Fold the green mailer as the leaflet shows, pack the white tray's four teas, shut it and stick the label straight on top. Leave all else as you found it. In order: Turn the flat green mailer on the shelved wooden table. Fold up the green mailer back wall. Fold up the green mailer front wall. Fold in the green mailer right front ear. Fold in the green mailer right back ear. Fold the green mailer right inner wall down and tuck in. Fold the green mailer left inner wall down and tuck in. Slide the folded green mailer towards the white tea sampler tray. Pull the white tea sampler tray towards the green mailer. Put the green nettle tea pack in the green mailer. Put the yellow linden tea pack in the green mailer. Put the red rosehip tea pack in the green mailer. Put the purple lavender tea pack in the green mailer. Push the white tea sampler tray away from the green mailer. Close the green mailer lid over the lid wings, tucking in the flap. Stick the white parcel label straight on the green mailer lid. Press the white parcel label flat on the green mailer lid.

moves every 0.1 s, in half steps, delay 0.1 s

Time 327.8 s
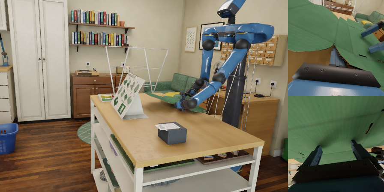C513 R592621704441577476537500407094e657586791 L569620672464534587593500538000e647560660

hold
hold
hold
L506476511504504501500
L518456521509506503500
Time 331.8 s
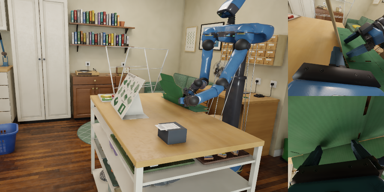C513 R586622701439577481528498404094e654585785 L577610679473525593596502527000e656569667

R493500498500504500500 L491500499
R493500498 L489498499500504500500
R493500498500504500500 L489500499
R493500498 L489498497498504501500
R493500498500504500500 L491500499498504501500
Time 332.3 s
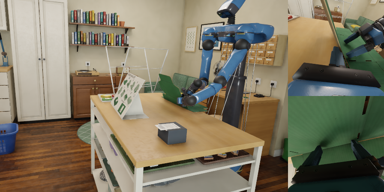C513 R584622701438577483525499403094e653585783 L575610679476525594597502524000e651565664

R495498497500504500500 L491498499499504498500
R495500497500504500500 L491500499499504498500
R495500497 L491500499500504500500
hold
hold
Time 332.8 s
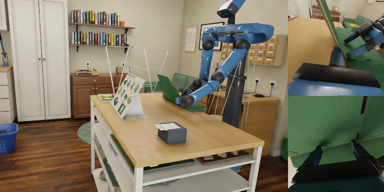C513 R582622700438577485522499402094e652584781 L572610678480525595598502520000e644558661

hold
hold
hold
R500504500
R498508501
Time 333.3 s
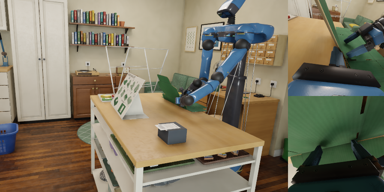C513 R582622700438577485522499402094e652584781 L572610678480525595598501520000e644558661

R497508497 L497498497498498501500
R497506492 L494498494498496501500
R496506489497500499500 L491498492498496501500
R494504487 L490500491497496499500
R494506487 L490500491496498499500
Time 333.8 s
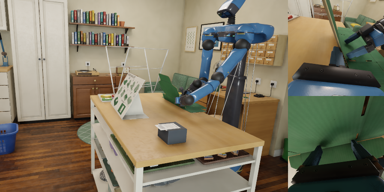C513 R581622698437577485522499402094e651584779 L571610677477527594597502523000e644558660

R492506488497500499500 L491500492496498501500
R492506488 L491500492498496501500
R494504487 L491500492498496501500
hold
hold
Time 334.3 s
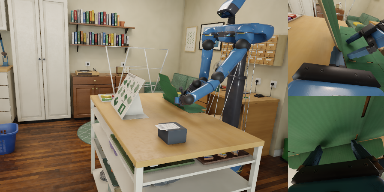C513 R580622696437577486521499402094e650583777 L569610675475529592597503525000e644557660

hold
R499504498
hold
R499504498497498499500 L501500497500498500500
R501504497497496499500 L503500497
R501506497 L504500499499496498500
R501506497497496499500 L506500498
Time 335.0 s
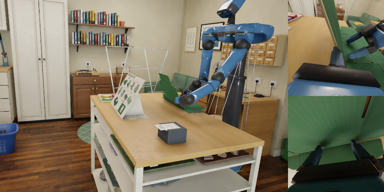C513 R580622696438577485523499403094e650583777 L569610674474529592596503526000e645559660

R501506497497494499500 L506500498500496500500
R501506497 L503500497
R501506496497496499500 L503502497500496500500
R503506495497496499500 L505500496500496500500
R503504497497496499500 L505500496500496500500
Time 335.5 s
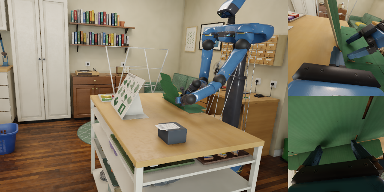C513 R580622695438577483526499403094e650584778 L571610674470530591595503530000e650564663

R501506497497494499500 L503502497500496500500
L499516503499496498500
L492530507496494495500
L488536508494494496500
R499504498 L490536508494494496500
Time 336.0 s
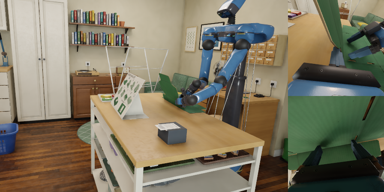C513 R581622695439577481528499404094e651584778 L571613674467532589594502534000e651565664

R499494498 L493522504
R503486501
R516484516499496498500
R530488532502492499500
R537494540502490499500
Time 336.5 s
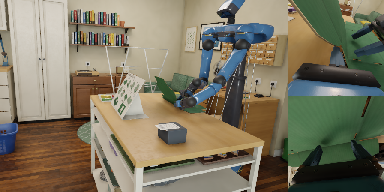C513 R582620696440577480530498404094e651584780 L569618675465534587593501537000e650565664

R537498542502490499500
R527508529502494499500
R513520515
R504522505500498500500
R500520500
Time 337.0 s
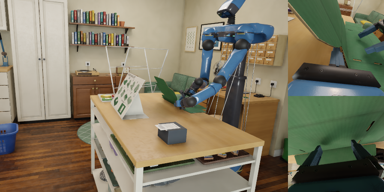C513 R590622705442578477536500407094e657586791 L569618675465535587593501537000e650565664

R500514500
hold
hold
hold
hold
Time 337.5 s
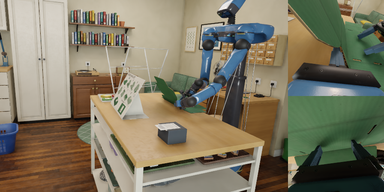C513 R590622705441577477537500407094e657586792 L569618676465535587593501537000e650565664

hold
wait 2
R500514500501504497500 L504486505504502501500
R501514502501506497500 L512470511509506501500
L519468513509504503500
L526472514509502503500
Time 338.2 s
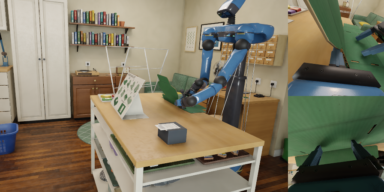C513 R590622705440577478535500406094e657586791 L571614677467531589594500534000e654568666

L534478514509500503500
L535484511507500502500
L535490511
R501516502 L533494510503500501500
L523498507
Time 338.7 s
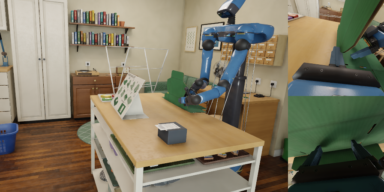C513 R590622705440577477535500406094e657586791 L579609680467526591594501534000e663574671

R498520501501504497500 L512500504
R498520501
hold
hold
L508500504
